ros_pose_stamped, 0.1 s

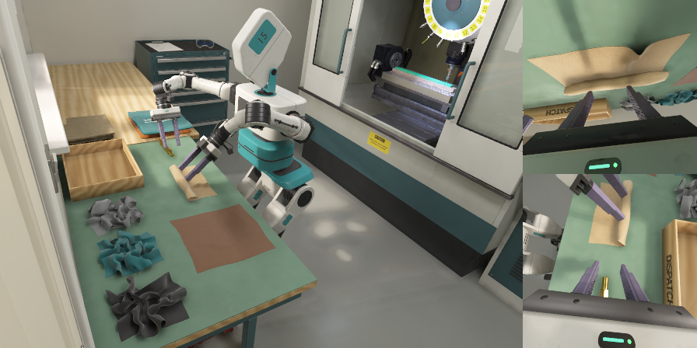R 442 -187 81, 5 50 -87, 99 -10 0, 50. L 475 22 51, 74 -8 -67, 11 99 0, 79. Base. Camera 1026 1214 837, -54 -67 -51, -81 59 8
right_pose: {position: {x: 0.4422, y: -0.1867, z: 0.0812}, orientation: {x: -0.718, y: -0.646, z: -0.193, w: 0.174}}
right_gripper: {position: 0.0502}
left_pose: {position: {x: 0.4751, y: 0.0220, z: 0.0509}, orientation: {x: 0.050, y: 0.913, z: -0.021, w: 0.404}}
left_gripper: {position: 0.0794}
base: {forward: 0.0000, left: 0.0000, turn_left: 0.000}

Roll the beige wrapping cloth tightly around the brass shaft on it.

right_pose: {position: {x: 0.4421, y: -0.1867, z: 0.0812}, orientation: {x: -0.718, y: -0.646, z: -0.192, w: 0.173}}
left_pose: {position: {x: 0.4983, y: 0.0200, z: 0.0541}, orientation: {x: 0.050, y: 0.918, z: -0.020, w: 0.392}}
base: {forward: -0.0001, left: 0.0000, turn_left: 0.000}
